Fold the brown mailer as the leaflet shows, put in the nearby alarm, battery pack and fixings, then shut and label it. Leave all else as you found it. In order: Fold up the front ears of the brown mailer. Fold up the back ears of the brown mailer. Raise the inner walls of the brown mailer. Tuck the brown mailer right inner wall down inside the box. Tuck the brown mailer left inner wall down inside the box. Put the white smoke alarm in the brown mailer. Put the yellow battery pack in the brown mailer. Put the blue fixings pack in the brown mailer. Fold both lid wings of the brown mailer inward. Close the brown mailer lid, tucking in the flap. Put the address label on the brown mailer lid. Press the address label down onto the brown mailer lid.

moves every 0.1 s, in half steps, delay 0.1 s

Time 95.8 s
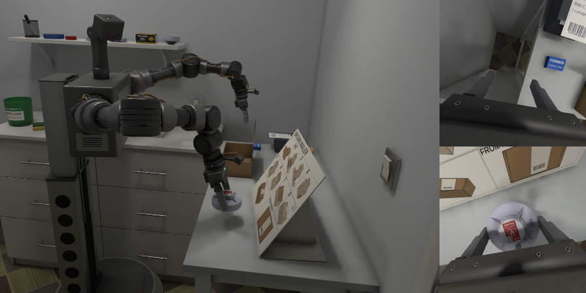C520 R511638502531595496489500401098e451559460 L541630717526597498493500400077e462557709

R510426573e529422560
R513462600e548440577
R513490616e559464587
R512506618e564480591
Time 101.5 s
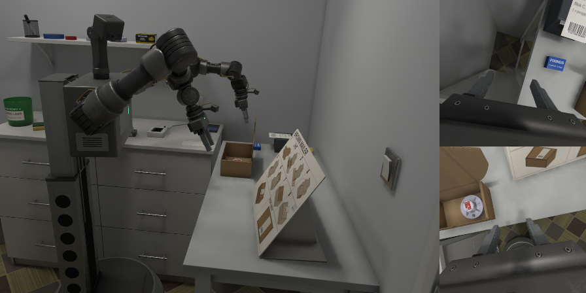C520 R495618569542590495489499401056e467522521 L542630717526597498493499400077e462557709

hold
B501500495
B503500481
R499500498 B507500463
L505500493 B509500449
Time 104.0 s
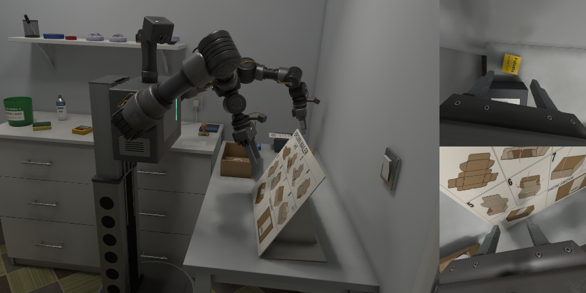C520 R536618538541590486470499405056e500522497 L612630674525597493473500404077e533557683

hold
hold
hold
hold
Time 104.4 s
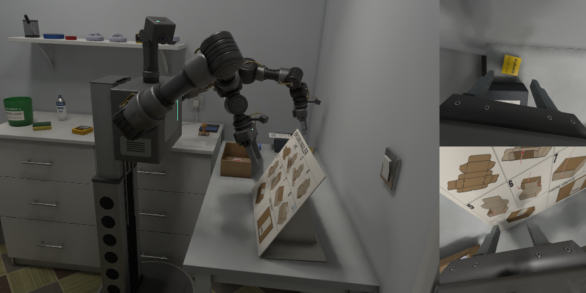C520 R537618538540590486470499405056e500522497 L613631674525597493473500404077e533557683

hold
L504508500500500500496
L513542500499500498500
L522580500e519566489
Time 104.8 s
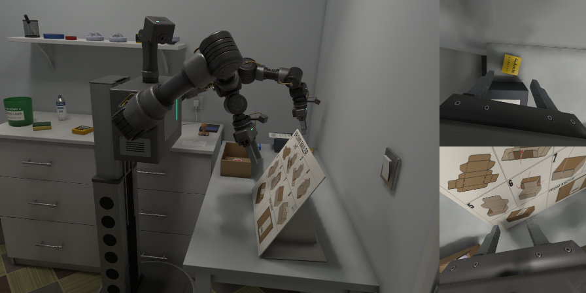C520 R537618538540590487470499405056e500522497 L613631674525597493473500404077e533557683

L520608499501500497500
L511612499
L502582499
L498548501
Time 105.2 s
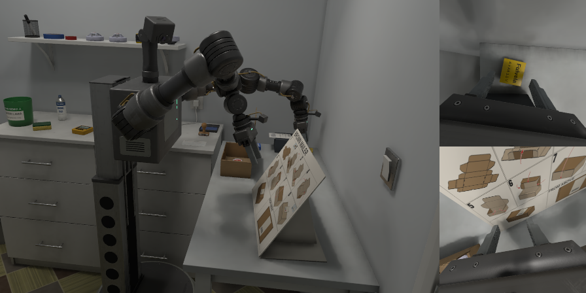C520 R537618538540590486470499405056e500522497 L617649674526596493473500404073e537570680

L500516500
hold
hold
L500500500498500501476
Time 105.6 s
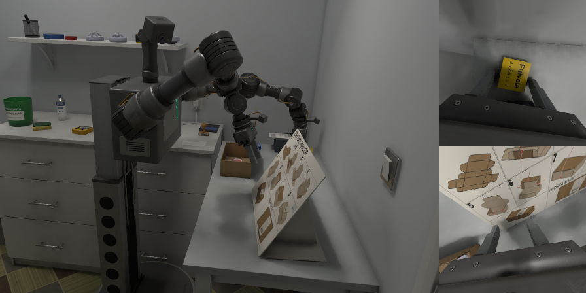C520 R537618538541590486470499405056e501522497 L616656674526596493473500404073e537575681

hold
hold
L499498498
hold
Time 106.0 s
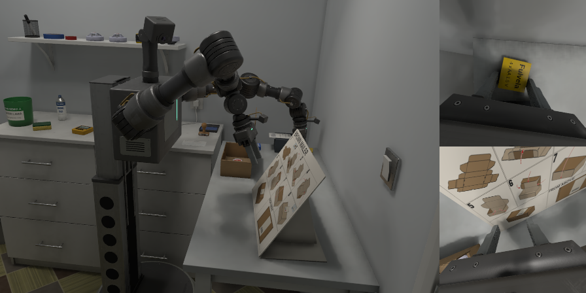C520 R537618538540590486470499405056e501522497 L617656674526596492473500404053e537575681

hold
hold
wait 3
L496496500
hold
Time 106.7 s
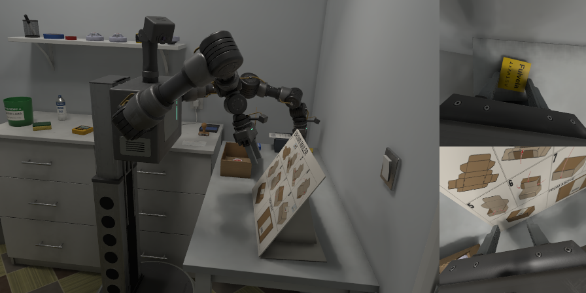C520 R537618538540590486470499405056e501522497 L617656674526596492473500404053e537575680

hold
hold
hold
L500466500
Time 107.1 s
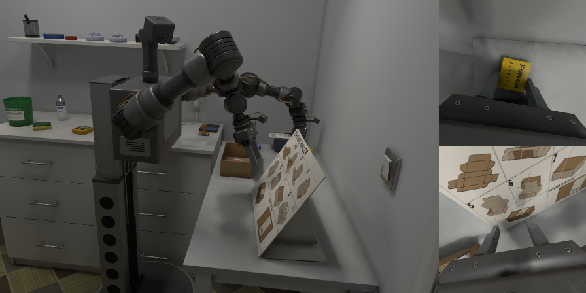C520 R537618538540590486470499405056e501522497 L616655674526596492473500404053e537574681

L500434500
L496412502
L489412501
L486412502
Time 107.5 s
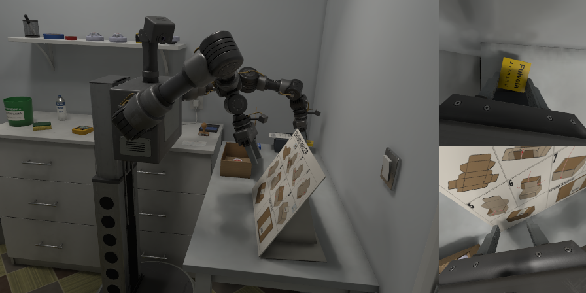C520 R537618538540590486470499405056e501522497 L616643674526596492473500404053e536568682

L484422503
L488450503500500500500
hold
hold
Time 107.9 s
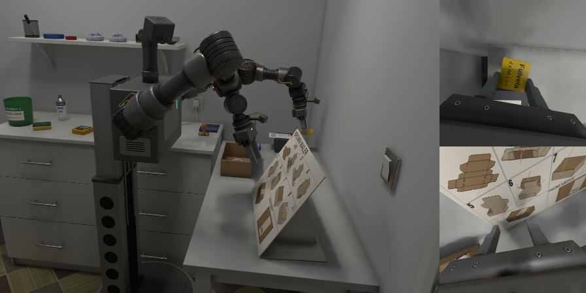C520 R537618538540590486470499405056e501522497 L613630675526596492473500404053e533558684

hold
hold
hold
B499500500
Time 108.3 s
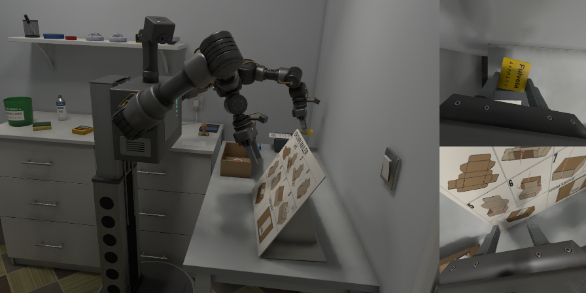C520 R537618538540590486470499405056e501522497 L613630675526596492473500404053e533558684

B492500502
B479500505
B465500509
B453499512
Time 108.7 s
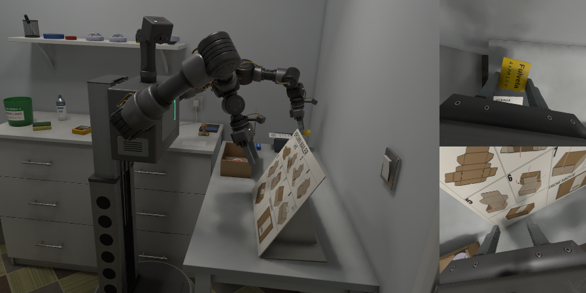C520 R533619540540591487470499404056e497522498 L608632677525596493474500404053e529558685

B445499515
B440499515
B440499513
B446499512
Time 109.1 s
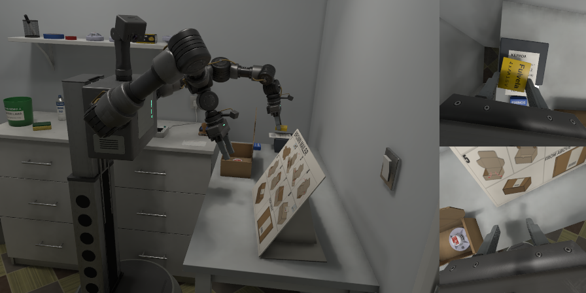C520 R509618548541590488475499403056e478522504 L579630688527596494478500402053e502558692

B454500510
B467500507
B480500505
hold
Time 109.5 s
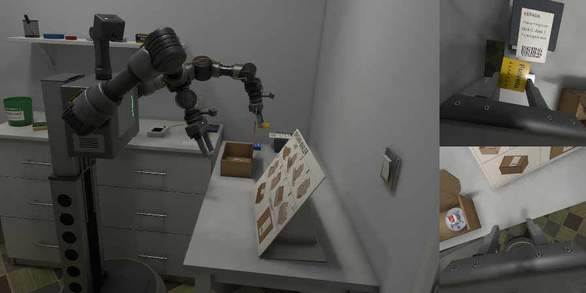C520 R493617552542590490477499403056e461522508 L558630694527596494480500402053e479558697

hold
hold
hold
hold
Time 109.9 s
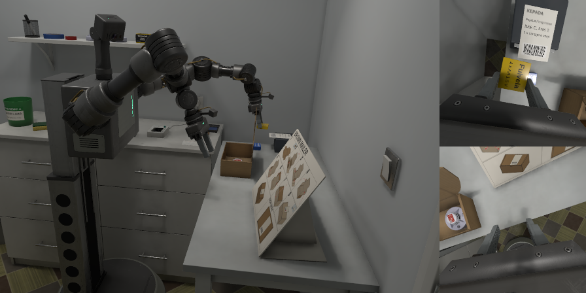C520 R494618552541591490477499403056e460522508 L559631695526596495481500402053e477558697

hold
hold
hold
hold
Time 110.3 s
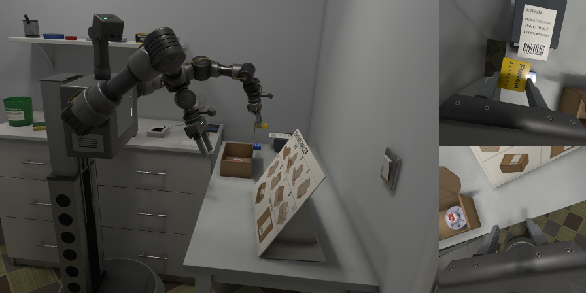C520 R493618552541590490477499403056e460522508 L558630695527596495481500402053e477558697

hold
hold
L464498475500496500500
L429498450500494500500
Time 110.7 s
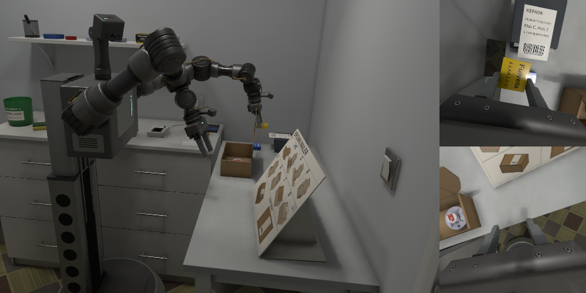C520 R493618552541590490477499403056e460522508 L558630694527596495481500402053e477558697

L408494438499494498500
L405492437499494498500
L411496430500492500500
L423498422
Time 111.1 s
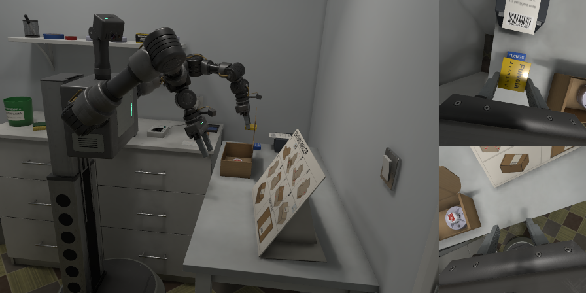C520 R493618552541590490477499403056e460522508 L540630682528596496486500401053e468556712

L438502408499496503500e505484487
L455502397e517468461
L471502389e530468441
L482502389e537482434
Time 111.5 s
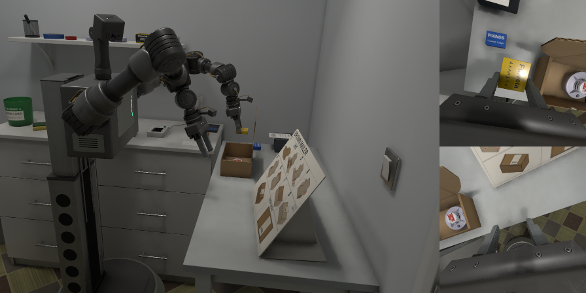C520 R493618552541590490477499403056e460522508 L529630664528596497488500401053e468553710

L488504386e542490425
L491506389e540494421
L491504389e537494416
L490502396e532496418
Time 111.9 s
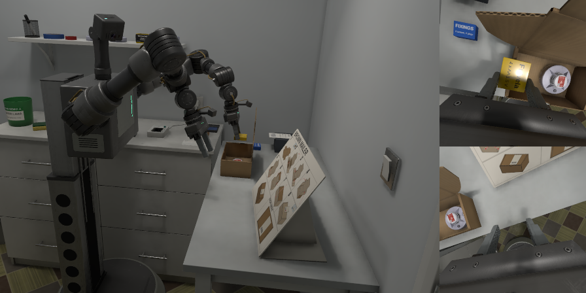C520 R493618552541590490477499403056e460522508 L526631642527596497488500401053e475550696

L491500431
hold
hold
L500500504
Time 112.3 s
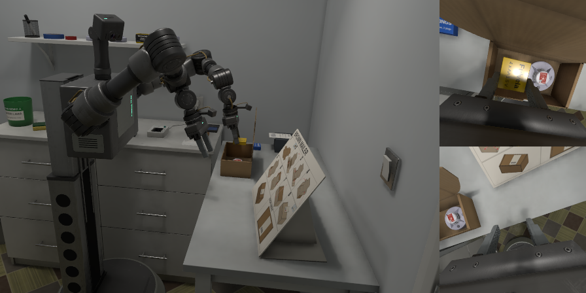C520 R493618552541590490477499403056e460522508 L525631630527596497488500401053e480549684

hold
hold
hold
L499500498
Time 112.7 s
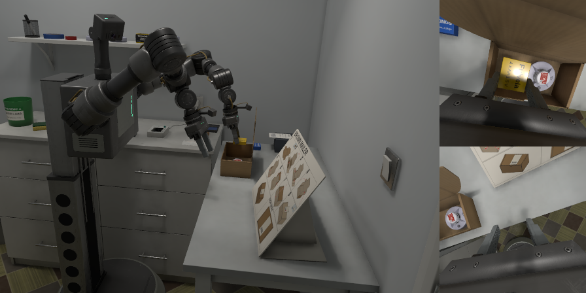C520 R493618552541590490477499403056e460522508 L525631630527596497488500401053e479549685

L500500500
hold
hold
hold
L499538503
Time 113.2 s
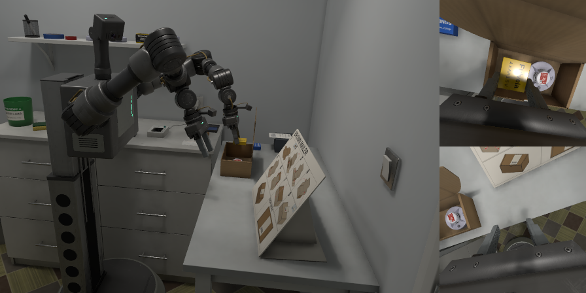C520 R493618552541590490477499403056e460522508 L525632630527596497488500401053e480549684

L499578507
L499604507
L502596504
L500572500
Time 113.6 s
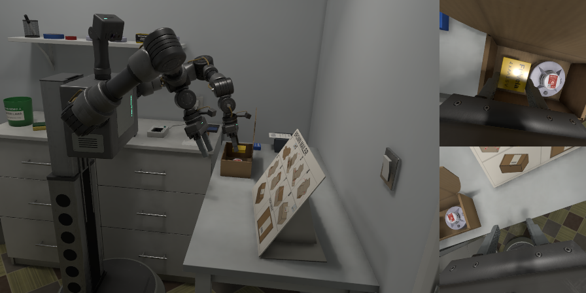C520 R493618552541590490477499403056e460522508 L525644631527596497488500401053e482557685

L499542498499500498510
L497516499499500498507
L498504501
hold
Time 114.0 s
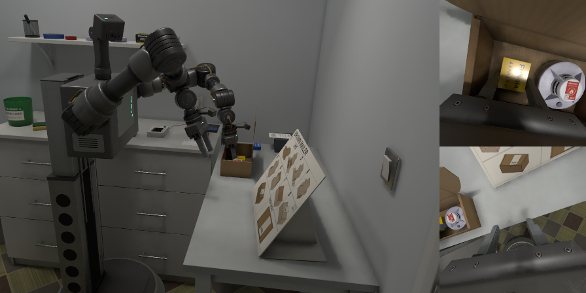C520 R493618552541590490477499403056e460522508 L525655631527596497488500401053e484565685

hold
hold
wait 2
L501498502
hold
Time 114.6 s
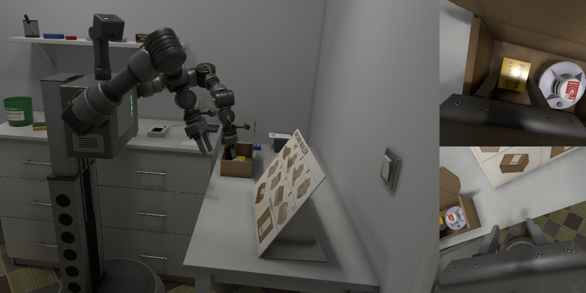C520 R493618552541590490477499403056e460522508 L525655631528596496488500401060e484565685

L501500502
hold
hold
L498454501e493464499
L498408501e485434501
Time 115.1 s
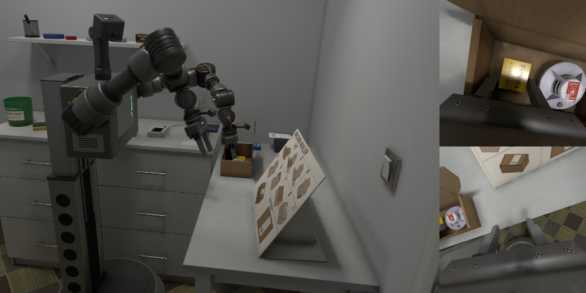C520 R493618552541590490477499403056e460522508 L525655631528596496488500401060e484565685

L498380501e479420501
L496386511501500502524
L503410543501498502500
L509436580e462456554
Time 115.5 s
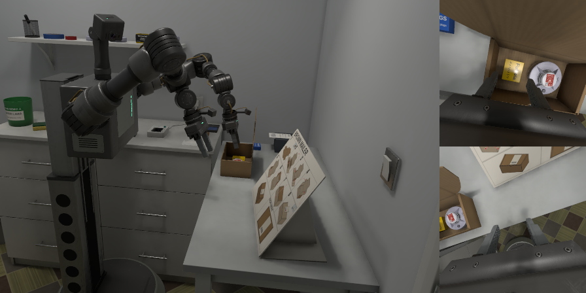C520 R493618552541590490477499403056e460522508 L524635632528596496488500401060e480551686

L511464606500498500500e455464568
L511478615500498500500e455480573
L511484616500496500500e458498574
L518484611e463504562
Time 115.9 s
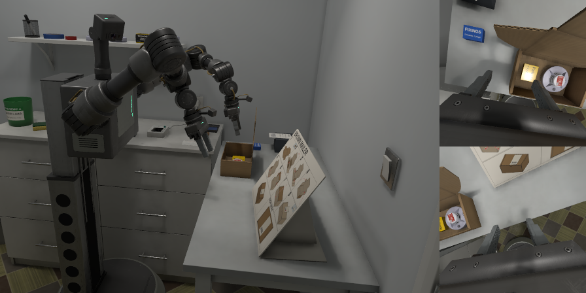C520 R493618552541590490477499403056e460522508 L527625651527596497490500401084e471544699

L539486601502498499500e476504538
L565492589502498499500e498510510
L587500569500496500500e523520482
L597516554500496500500
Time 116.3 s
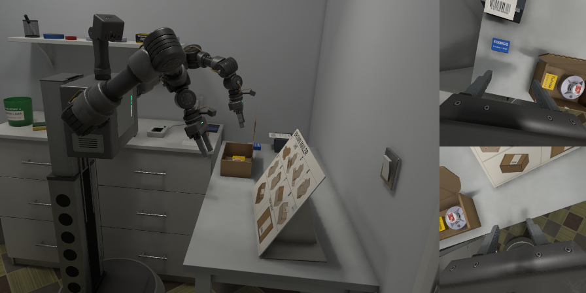C520 R493618552542590490477499403056e460522508 L534622671528596498491500400084e466545708

L590548539
L569572529502498499500
L539556517
L513524505501498497500
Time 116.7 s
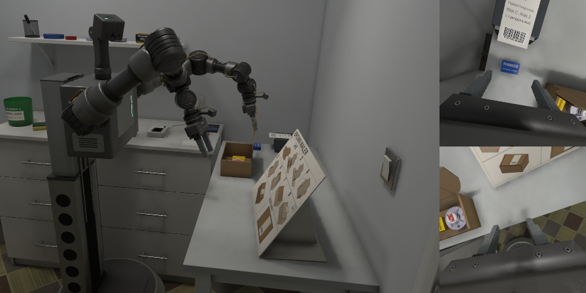C520 R493618552541590490477499403056e460522508 L551630680527596498493500400084e475553700

hold
hold
L501500497
hold
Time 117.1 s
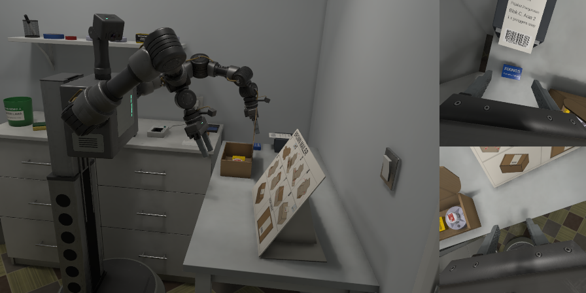C520 R493618552542590490477499403056e460522508 L553633681528596498494500400084e476555699

hold
L502536499
L503570496
L503594496
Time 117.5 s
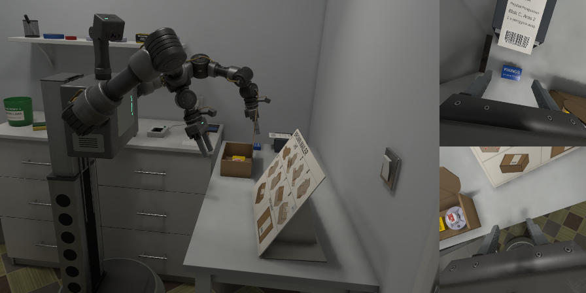C520 R493618552541590490477499403056e460522508 L553635681528596499494500400084e476557699

L504588498
L502568499
L500542500
L499516498
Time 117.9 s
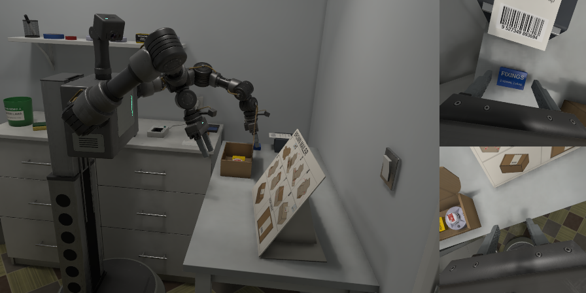C520 R493618552541590490477499403056e460522508 L554653680527596499494500400084e478567699

hold
hold
L500500500500500500471
hold
hold
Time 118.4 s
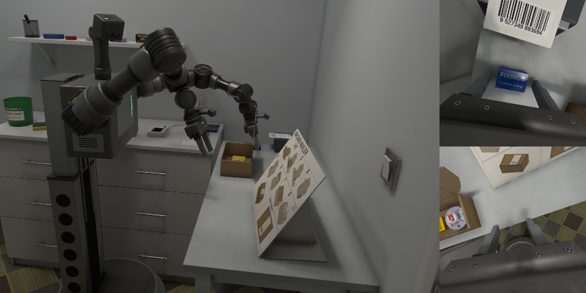C520 R493618552541590490477499403056e460522508 L554655680528596498494500400084e479568699

hold
hold
hold
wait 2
L497452499
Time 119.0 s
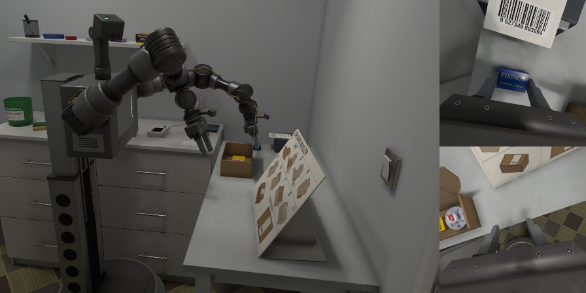C520 R493618552541590490477499403056e460522508 L554655680528596499494500400058e479568699

L491408500
L469388495500502500500
L439406489501504502500e458430538
L412434482500506500500
